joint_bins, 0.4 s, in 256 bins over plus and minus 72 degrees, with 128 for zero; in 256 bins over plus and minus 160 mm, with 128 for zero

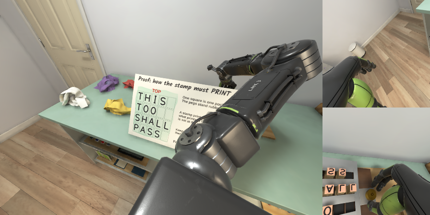R joints 45 127 -87 78 84 -54 84, 12 -818 63, 0 0 -100, -49 -87 0, 28, tips 14 25 124, 24 69 125, 6 67 125, -10 42 57, -22 41 52. L joints 90 52 -56 100 69 -97 40, 524 268 225, 0 0 -100, -100 0 0, 96, tips 15 12 123, 21 -106 124, 4 -106 125, -13 -107 122, -28 -104 102. Torso joints 307. Base. Head -60 40. Camera 62 -75 466, 38 -66 -65, -87 -50 0

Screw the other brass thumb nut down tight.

158 138 118 126 147 153 40 85 128 129 128 128 127 128 129 128 128 128 127 133 128 128 131 128 128 128 128 128 128 128 255 128 128 128 128 128 128 128 128 128 128 128 128 128 128 128 128 128 128 128 128 128
